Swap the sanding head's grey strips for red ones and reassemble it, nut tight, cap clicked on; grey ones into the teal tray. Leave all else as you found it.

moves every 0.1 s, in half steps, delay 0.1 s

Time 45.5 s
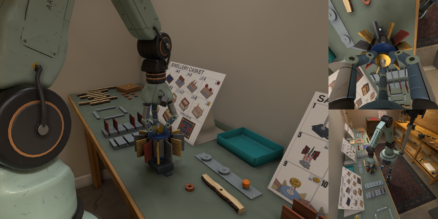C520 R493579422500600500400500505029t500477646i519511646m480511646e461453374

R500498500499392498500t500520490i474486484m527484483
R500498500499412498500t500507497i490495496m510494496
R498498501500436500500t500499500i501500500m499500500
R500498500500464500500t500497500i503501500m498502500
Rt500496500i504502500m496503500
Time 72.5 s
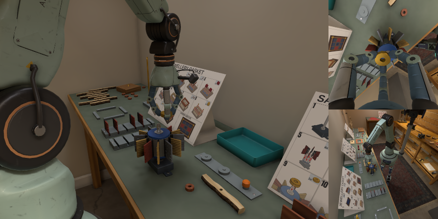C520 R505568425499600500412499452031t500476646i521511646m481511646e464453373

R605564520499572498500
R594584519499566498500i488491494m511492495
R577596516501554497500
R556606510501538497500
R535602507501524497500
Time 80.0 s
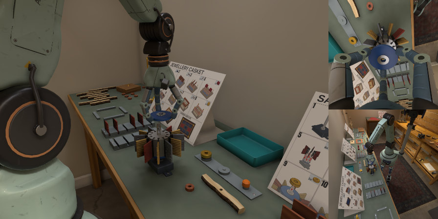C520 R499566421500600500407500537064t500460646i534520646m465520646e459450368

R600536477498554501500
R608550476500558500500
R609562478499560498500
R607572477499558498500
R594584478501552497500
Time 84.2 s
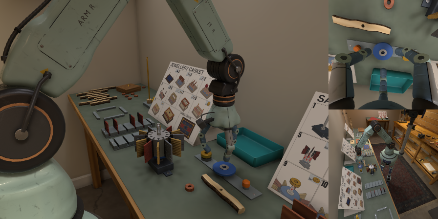C520 R537588407501600500501500600057t500465646i532518646m468519646e483461375

R425448474499600503500t500511500i490495500m510494500
R429462482501600502500t500511500i490494500m510494500
R428468489501602502500t500511500i490494500m510494500
R428474495499600503500t500501499i498499499m502499499
R431478500499602503500t500507497i491495496m509495496
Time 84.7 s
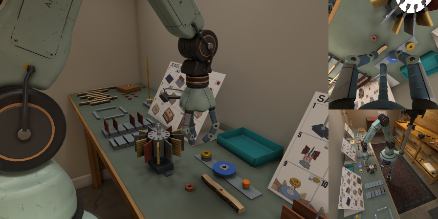C520 R517576401501600500582499558023t500482646i517510647m483510647e466451366

R432484507499602503500t500501500i498499499m502499499
R431486514501602502500t500508498i491495497m509495497
R434490519500602500500t500510496i487493493m513492493
R435494523501602502500t500500501i500500502m500500502
R435498532501602502500t500499501i501500501m499500501
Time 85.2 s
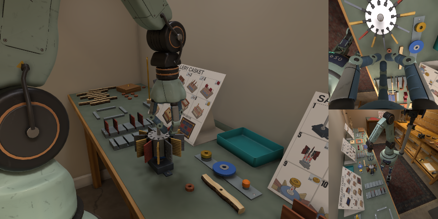C520 R498572405501600500594499466001t500490643i507504641m493504641e456447361

R438500537501602502500t500494503i507504504m493504504
R437504544501602502500t500502499i497499499m503498499
R440510550501598502500t500497501i503502502m497502502
R450516549501584502500t500502499i497499499m503499499
R463518543501568502500t500506498i493496496m507496496
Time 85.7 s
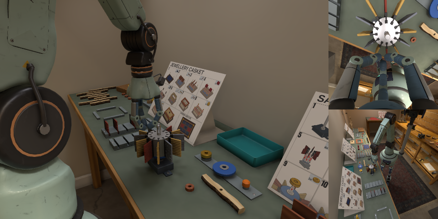C520 R481574416501600499529499404009t500486645i510506645m489506645e453448365

R475520530501546502500t500508497i491495495m509495495
R486518518503524501500t500505498i494496497
R495512507503510501500t500494503i507504504m494504504
R498506501500504500500
R500502500
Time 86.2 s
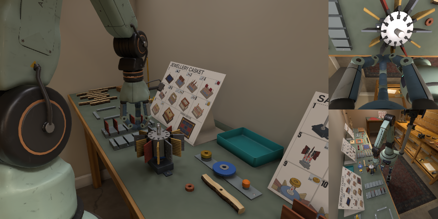C520 R477578422500600500499500400005t500488645i509505644m491505644e454450370

Rm497502501
hold
hold
R499508498
R499518498
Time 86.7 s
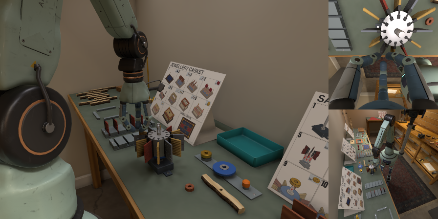C520 R477579422500600500498500400014t500485647i513507646m487507646e454450371

R500526500
R500528500
R500524500
R500516500
R500508500
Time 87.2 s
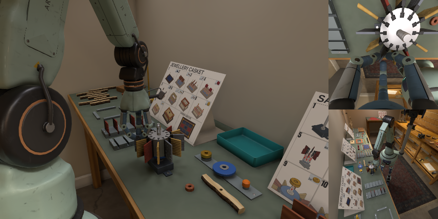C520 R477585422500600499498499400014t500485647i513507646m487507646e456453375

hold
hold
Rt500505500i496498500m504498500
hold
Rt500505500i496498500m504498500
Rt500500499m505497500
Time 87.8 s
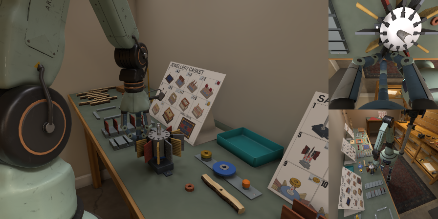C520 R477585422500600500498500400008t500489647i510506647m490507647e456453376

Rt500499500i500500499
Rm505496499
Rt500505498i495497497m505496497
Rt500514493i485491491m514491490
Rt500521488i477486484m521487483
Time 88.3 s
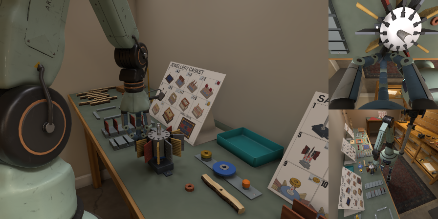C520 R477585422500600500498500400002t500489647i507505645m494504646e456453376

Rt500522487i477486483m523485481
Rt500521487i477486482
hold
hold
R500488500
R500472500
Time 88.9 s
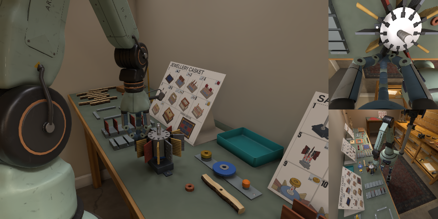C520 R477584422500600500498500400000t500490646i505504644m495504646e456452375

R500452500
R500434500
R500426500
R502422499
R514410502501498502500
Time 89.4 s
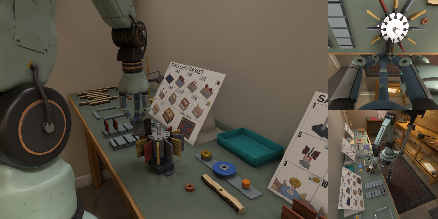C520 R477567422500600500498500400000t500490646i505504644m495504646e451447362

R532402502504496503500
R566418503509492505500
R600446504512486505500
R622480507514484506500
R626508507516484505500
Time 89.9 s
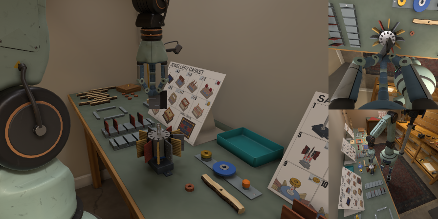C520 R497549423495599509508510401000t500490646i505504644m495504646e453446358

R625528505518484505500i478486483m521485482
R624540504517484503500
R621550505519484502500
R619556506519486502500
R617562507518486500500
